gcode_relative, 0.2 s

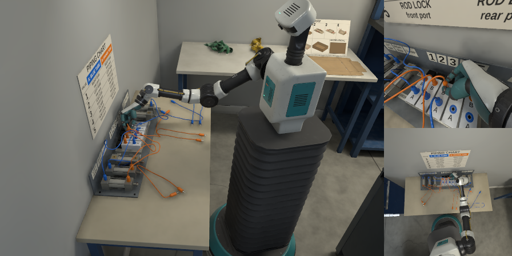R 672 -267 933, 9 63 -77, 99 -16 -1, 1, tips 15 35 124, 16 58 125, 7 45 63, -11 43 56, -22 42 51. Base. Camera 607 956 1864, -17 -77 -61, -98 20 2

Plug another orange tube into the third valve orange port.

G91 G1 X0.0 Y0.0 Z0.0 A0.0 B0.0 C0.0 S0.0
